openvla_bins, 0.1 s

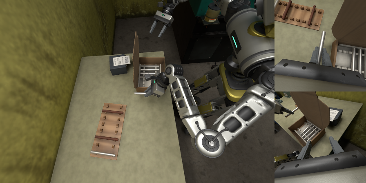R 119 -375 809, -48 83 30, -75 -56 36, 60. L 52 10 684, -49 45 74, 9 -82 56, 13. Base. Camera 723, -7 -47 -88

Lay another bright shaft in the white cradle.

128 128 128 128 128 128 139 132 113 137 128 128 127 0 128 128 128
